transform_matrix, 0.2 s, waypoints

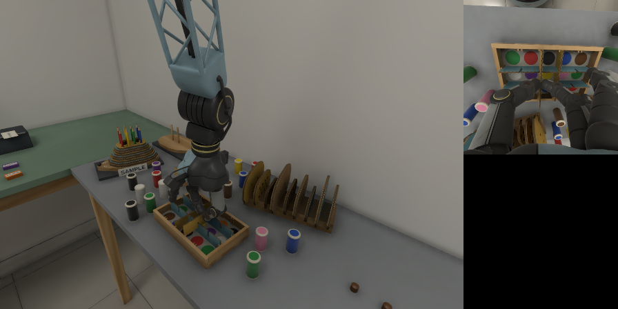R 637 -22 74, 3 9 -100, 15 98 10, 0, tips 0 -12 175, 30 95 176, 0 9 177, -30 97 176. Base. Camera 291 -358 477, 72 53 -45, 60 -80 2
matrix: -0.988 0.150 0.030 0.637 0.152 0.984 0.095 -0.022 -0.015 0.098 -0.995 0.074; gripper: 0.000; thumb: 0.000 -0.012 0.175; index: 0.030 0.095 0.176; middle: 0.000 0.009 0.177; ring: -0.030 0.097 0.176
base: 0.000 0.000 0.000

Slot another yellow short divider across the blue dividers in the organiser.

matrix: -0.990 0.142 0.021 0.637 0.144 0.985 0.099 -0.021 -0.007 0.101 -0.995 0.073; thumb: 0.000 -0.004 0.172; middle: 0.000 -0.004 0.172
base: 0.001 0.000 0.000
